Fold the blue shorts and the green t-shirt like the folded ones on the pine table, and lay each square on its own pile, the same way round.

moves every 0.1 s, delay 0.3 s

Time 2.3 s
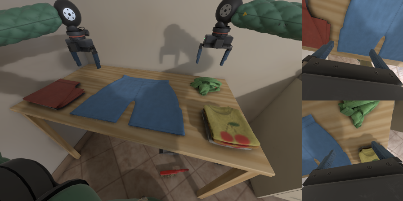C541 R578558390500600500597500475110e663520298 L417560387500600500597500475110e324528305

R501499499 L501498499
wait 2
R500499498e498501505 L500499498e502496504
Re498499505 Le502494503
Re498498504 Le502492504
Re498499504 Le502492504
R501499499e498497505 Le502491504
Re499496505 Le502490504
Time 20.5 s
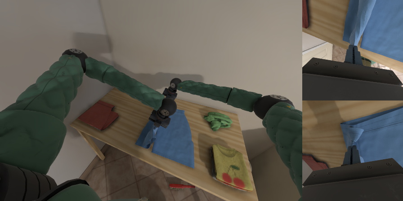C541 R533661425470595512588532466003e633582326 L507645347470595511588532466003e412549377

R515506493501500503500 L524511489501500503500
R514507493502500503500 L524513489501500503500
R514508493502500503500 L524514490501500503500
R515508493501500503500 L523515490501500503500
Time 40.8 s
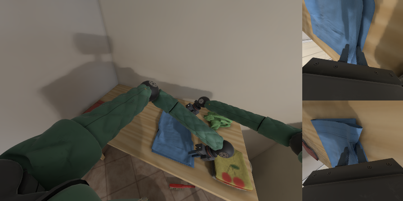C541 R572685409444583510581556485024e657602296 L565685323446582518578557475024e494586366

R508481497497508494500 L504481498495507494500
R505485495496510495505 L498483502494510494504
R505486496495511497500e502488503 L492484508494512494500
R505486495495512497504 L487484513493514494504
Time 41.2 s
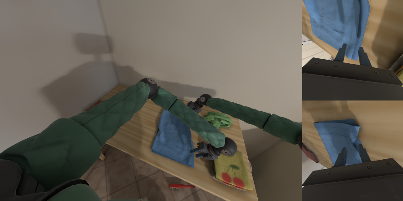C541 R575678408452587512584550478037e660595295 L568678322453587516580549467037e491582369

R504486494495513497500 L483485516493514494500
R503487492494513496504 L480485519493514493505
R502488491494513496500 L478485521493514493500
R502488490495513497505 L476486523493514493504e454486512
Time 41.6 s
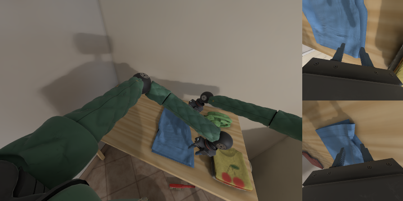C541 R578673407458590513581544460046e663589294 L564672327464592515576538448045e480576374

R502489490495513497500 L474488525493514494500e453487510
R503492489495512497503 L475490524493514494504e452490508
R502494489495512497500 L475492523493514494500
R502495489495513497500 L476494523494514494500
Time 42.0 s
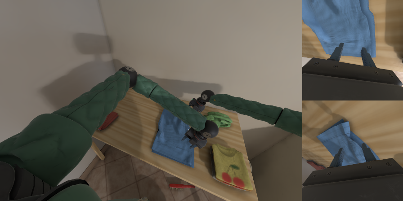C541 R580669403465593514573536442055e666584293 L554667337476596512567525430054e460570379

R501496488494514498500 L476496522495514495500
R501499485494515498500 L477499521496514496500
R501500481495516499500 L476500522497514497500
R499500478495517499503 L475501524497514498503e468495498
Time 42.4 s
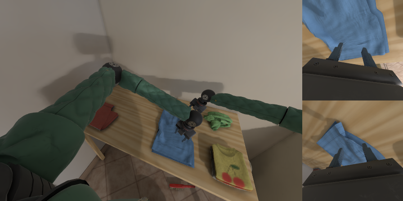C541 R581667398471595512562529427058e668581292 L545665346487599507552513416058e440566380

R498500475495517500500 L473501525498514498500e468494497
R497499473495517500500 L473501526498514498500e467494497
R497501470495517500500e505503492 L472502526498515497500
R496501470495517500500 L474501525498515497500
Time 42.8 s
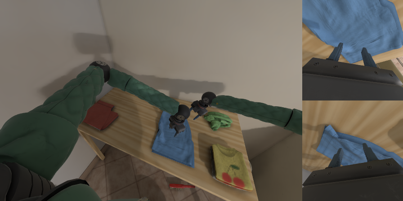C541 R581668390475596512543522412061e671581288 L535666356491600505534507406058e426564380

R495499471495516500500 L476501523498514498500
R496503470494516499500 L478504520498514498500
R495502472494517499500 L481503518498514498500
R496502475495517500500 L484502515498514498500
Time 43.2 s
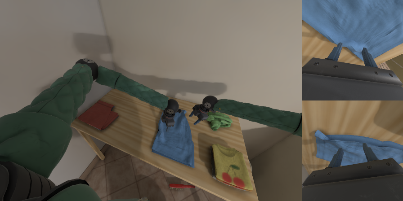C541 R581668378478597511520515403061e675580282 L525667367496600503514503401061e412561378

R495502476495516500500 L487503512499514498500
R495502479496513500500 L490503509499512498500
R495503481497512500500e500503499 L492504507500511499500
R496505482498511500500 L493505506500509500500
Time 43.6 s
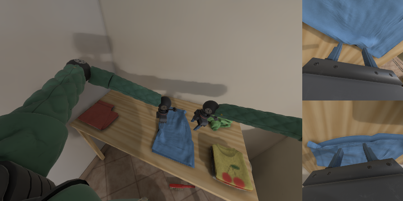C541 R579670368481598509496508400061e677581278 L518668374499600501493501400061e403561375

R496507483498510499500 L494505505500509500500
R496508483497510499500 L495505505500509500500e504501501
R496508486497510500500 L495506504500509500500
R496507488498509500500 L496505503500508500500
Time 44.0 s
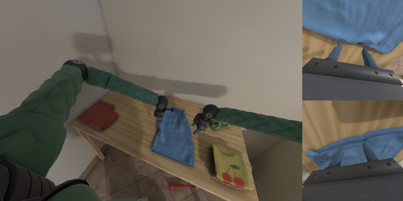C541 R578672360482598508480504402061e678582275 L516670377500600500479500402061e401562375

R496507489499507500500 L497505501500506500500
R497505492499505499500 L498503500500505500500
R498503495499503499500 L499502499500504500500
R498500497499502500500
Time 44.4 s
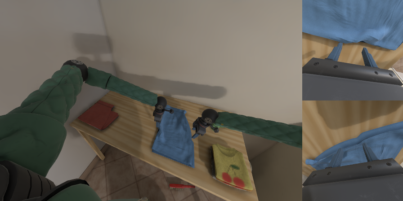C541 R577676355483598507468501405061e678585274 L514673378500600500468500405061e401562375

R498499498
hold
hold
R499501500500498500500 L499501499500499500497
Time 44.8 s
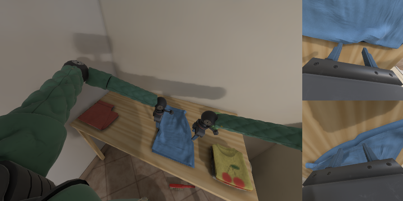C541 R576677354484598506464500407061e678586273 L514674378500600500465500407061e402562375

R498503500500496500497 L500504499500498500496
R497506501500494500500 L502507499500497500500
R496507501500492500496 L503509499501495500495
R496509502500491500500 L503511498501494500500
R496509502500491499500 L503512498500494500500
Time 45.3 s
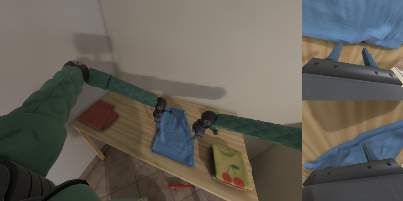C541 R576678354483598506468500405058e678586274 L515676378499600500466500406057e402564375

R496509502500491499500 L503511498500495500500
R496508501500491500497 L502510499500495499500
R497507501500492500500 L502508499500496499496
R498504501500495500500 L501505499500497500500
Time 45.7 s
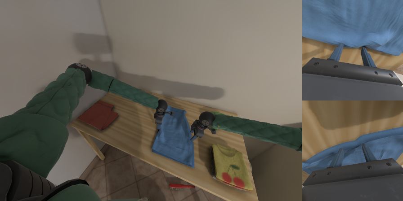C541 R575683355483599503480500402055e676588277 L516681378499600500474500403055e405568375

R498501500 L500502499
hold
hold
hold
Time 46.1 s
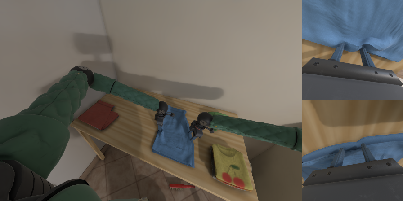C541 R574686356483598502489500401052e675589278 L518684378500600500479500402051e406570375

R499500499 L499501499
R498504499 L499505499
R498506499 L499507499
R498504500 L499505499
R499502500 L499503499
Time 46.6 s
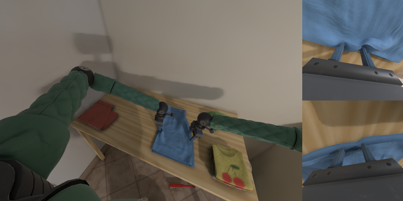C541 R574686356483598502489500401052e674589279 L518685378499600500479500402051e406571376

R499502499 L499502499
R498502499 L499502499
R498502499 L499503499
R499503499 L499503499
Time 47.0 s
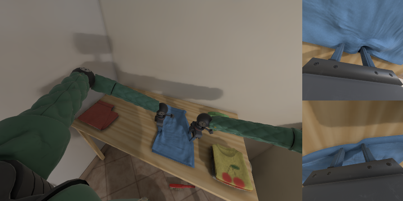C541 R574689356483598502489500401052e674590279 L517688378499600500479500402051e406572375

hold
R499502499 L499502499
L499503499
R499502499500500500492 L499502499500500500494
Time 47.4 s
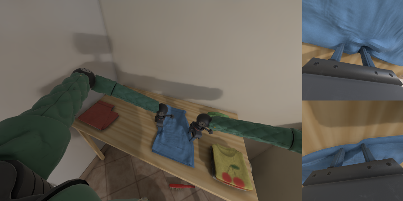C541 R574689356483598502489500401052e674591279 L518688378500600500479500402051e407573376

hold
hold
hold
hold
hold
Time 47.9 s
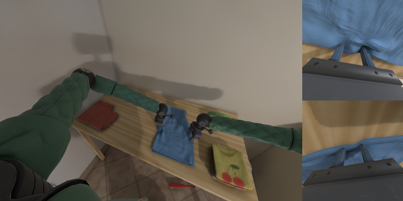C541 R574689357483598502489500401045e674591280 L518688378500600500479500402046e407573376

R499502499500500500495 L499502499500500500494
hold
hold
hold
R499502499500500500494 L499503499500499500495
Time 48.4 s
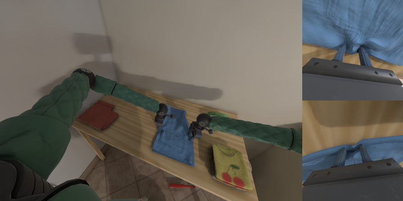C541 R574689357482598502490500401040e674591280 L518688378500600500479500402040e407573376

hold
L498502499
hold
R499502499500500500495 L499502499501500500494
hold
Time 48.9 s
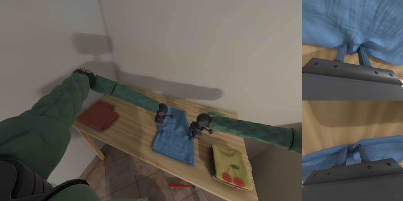C541 R574689357482598502490500401035e674591280 L518688378500600500480500402036e407573376

hold
hold
R499502499500500499493 L498502500500500500494
hold
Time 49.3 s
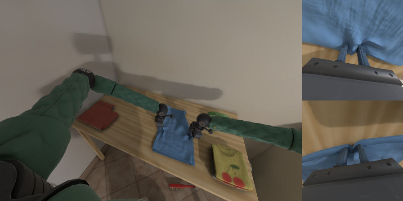C541 R574689357482598502490500401031e674591279 L518688378500600501480501402030e407573376

hold
L499503499
R500502499500500500495 L499503499500500501494
L498502499
hold
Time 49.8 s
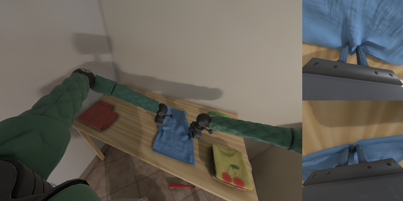C541 R573689357483599502490500401024e674591280 L518688378500600500480500402025e406573376

hold
R499502499500500500494 L498503499500500500494
hold
L498502499
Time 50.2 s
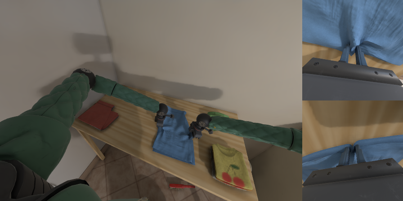C541 R573689357483598502490500401020e674591280 L518688378500600500480500402020e407573376

hold
R499502499500500500495 L498502499500500500495
L498503499
hold
L498502499
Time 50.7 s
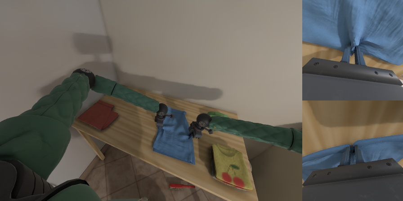C541 R573689357482598502490500400011e674591279 L518688378500600500480500402011e406573376

R499502499500500499496 L498502499500500501496
hold
L498503499
hold
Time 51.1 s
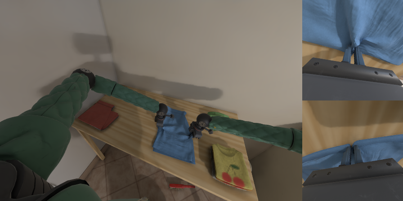C541 R573689357483598502490500400006e674591280 L518688378500600500480500402007e407573376

hold
L498502499
hold
L498503499
hold
hold
L498502499
hold
R500503499
L498503499
R500502499
hold
hold
L498502499
hold
hold
hold
L498503499
hold
hold
R499503499 L498502499
hold
R500502499
L498503499
hold
hold
L498502499
hold
hold
L498503499
hold
hold
L498502499
R499503499
hold
R500502499 L498503499
hold
hold
hold
L498502499
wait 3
L498503499
hold
hold
R499503499
L498502499
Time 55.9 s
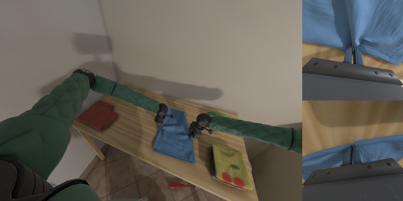C541 R573689357483598502490500400006e674591280 L518688378500600500480500402007e407573376

R500502499
hold
L498503499
hold
L498502499
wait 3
R499501499500501500500 L498501499500501500500
R499498499 L498499499
R499495499 L498495499
R499490499500501500490 L498491499500501500500
R499485499500502500500 L498486499500501500490
R499483498500502499500 L499483499500501500500
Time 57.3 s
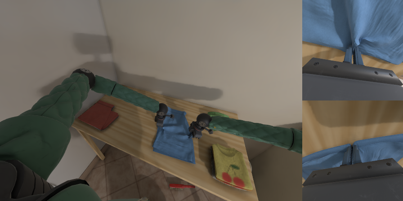C541 R573688356482598502489500401006e674590279 L518688378500600500479500402006e406573375

R499482498500502499500 L499481499500502500500
R499481498500503500500 L499481500
R499481499500503500500 L499482500500502500500
R499481499500502500500 L499482499500502500500e501492501
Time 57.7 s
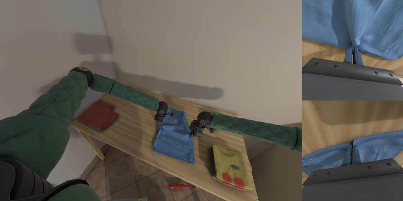C541 R573682356483599502487500401004e675588278 L518682377500600500477500403005e404570375

R499481499500502500500 L498482499500502500500e501491501
R499480499500503500500 L499481499500502500500e500491501
R498481498 L499481499e501492501
R498480499500502500500 L499480499500502500500
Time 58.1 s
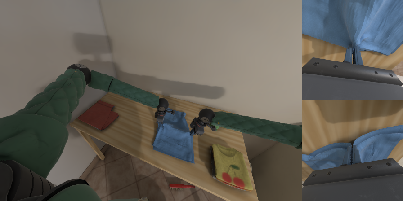C541 R573675356483598503483500401004e676585277 L518674378500600500475500403005e403565375

R499481499500502500500 L499481499500502500500
R500482499500503499500 L498483499500502500500
R499485499 L499485500
R499487499500502500500 L499487500500501500500
